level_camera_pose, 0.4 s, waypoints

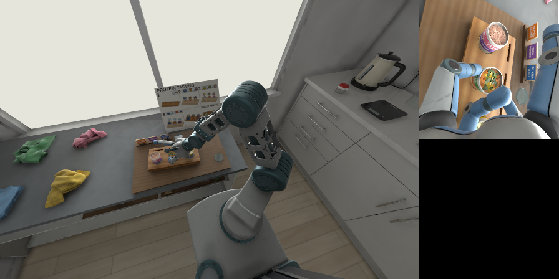R -208 677 423, -62 77 18, 27 -1 96, 47, tips 0 -31 157, 116 0 144, 0 34 160, 23 0 99. Base. Camera 764, 0 79 61, 100 0 0
R448669356438577518527499596047t500500500i500500500m500500500r500500500 B500500500

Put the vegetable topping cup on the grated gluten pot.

R448670356438577518527499596059t500488500m500507500
